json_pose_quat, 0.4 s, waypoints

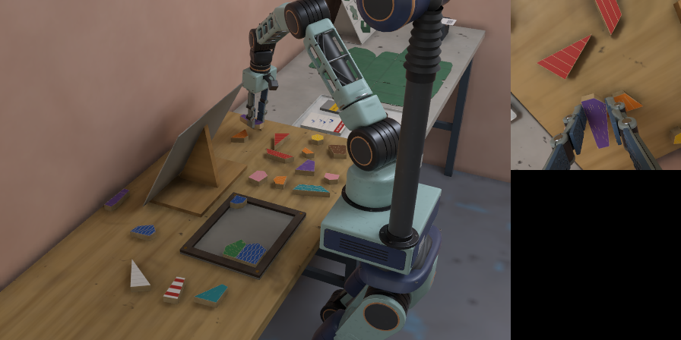R 528 -343 69, 10 -3 -99, 29 96 0, 32. Base. Camera -345 1352 1086, 39 -75 -54, -89 -46 -1
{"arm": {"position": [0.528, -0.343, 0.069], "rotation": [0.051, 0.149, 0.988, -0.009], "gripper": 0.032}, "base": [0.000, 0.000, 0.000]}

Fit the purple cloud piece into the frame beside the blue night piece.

{"arm": {"position": [0.460, -0.351, 0.069], "rotation": [0.049, -0.139, 0.989, 0.007], "gripper": 0.027}}
